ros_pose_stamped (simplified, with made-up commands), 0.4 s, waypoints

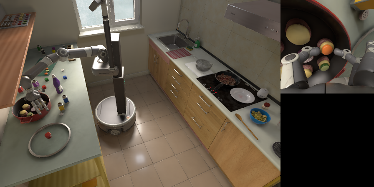R 537 614 50, -19 27 -94, -67 67 33, 39, tips 0 -33 158, 30 120 161, 0 30 160, -30 120 161. Base. Camera -294 1589 1122, -3 -73 -68, -100 4 0
pose: {position: {x: 0.5373, y: 0.6136, z: 0.0503}, orientation: {x: 0.372, y: -0.913, z: -0.163, w: 0.039}}
gripper: {position: 0.0394}
thumb: {thumb_x: 0.0000, thumb_y: -0.0326, thumb_z: 0.1576}
index: {index_x: 0.0303, index_y: 0.1196, index_z: 0.1611}
middle: {middle_x: 0.0000, middle_y: 0.0301, middle_z: 0.1603}
ring: {ring_x: -0.0303, ring_y: 0.1196, ring_z: 0.1613}
base: {forward: 0.0000, left: 0.0000, turn_left: 0.000}

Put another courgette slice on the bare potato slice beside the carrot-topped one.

pose: {position: {x: 0.5844, y: 0.5385, z: 0.0887}, orientation: {x: 0.373, y: -0.906, z: -0.185, w: -0.080}}
gripper: {position: 0.0399}
thumb: {thumb_x: 0.0000, thumb_y: -0.0327, thumb_z: 0.1578}
index: {index_x: 0.0303, index_y: 0.1247, index_z: 0.1568}
middle: {middle_x: 0.0000, middle_y: 0.0304, middle_z: 0.1604}
ring: {ring_x: -0.0303, ring_y: 0.1246, ring_z: 0.1573}
